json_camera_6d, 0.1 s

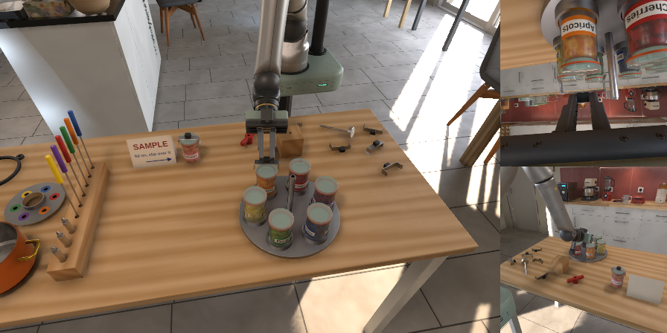R 43 -29 771, -1 94 -35, 100 0 -3, 17. Base. Camera 667, -2 -71 -70
{"arm": {"position": [0.043, -0.029, 0.771], "rotation": [0.024, 0.349, 0.937, 1.000, 0.003, -0.027], "gripper": 0.017}, "base": [0.000, 0.000, 0.000]}

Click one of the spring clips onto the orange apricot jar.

{"arm": {"position": [0.043, -0.027, 0.774], "rotation": [0.024, 0.348, 0.937, 1.000, 0.003, -0.027], "gripper": 0.008}, "base": [0.000, 0.000, 0.000]}
